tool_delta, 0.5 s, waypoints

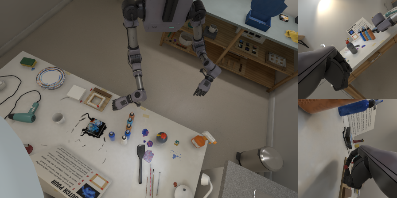R -103 1130 520, -61 71 35, -62 -14 -78, 1, tips 15 34 108, 22 56 110, 5 44 66, -12 42 58, -27 39 53. L 499 1010 589, -22 92 -31, 52 38 76, 0, tips 21 -44 80, 20 -47 124, 5 -44 74, -11 -40 66, -27 -38 60. Base. Camera 1914, 13 88 46, 99 -14 0

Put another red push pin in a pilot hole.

R501515454504516484499t501505498i500495497m500500499r500500499l500501500 L500500500t500500500i500499501m500500500r500500500l500500500 B500500500
